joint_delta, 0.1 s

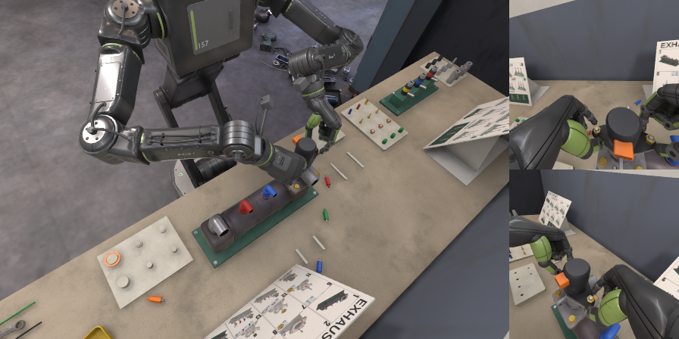R joints 71 37 -66 94 83 -59 28, 525 -43 210, -23 38 -90, 85 52 0, 11, tips 14 30 124, 15 67 125, 7 44 67, -9 41 59, -22 40 53. L joints 65 29 -64 116 31 -97 108, 519 59 212, 23 -38 -90, -86 -51 0, 12, tips 15 -28 124, 15 -66 126, 7 -44 74, -10 -40 66, -21 -39 60. Torso joints 443. Base. Camera 769 -378 821, -40 35 -85, 58 81 6

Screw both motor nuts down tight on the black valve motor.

R500500500503500499503496t501503501i501499500m500499507r499500507l501499507 L500500500501500500500492t500495500i501506500m500500500r500500500l500500500 B500500500
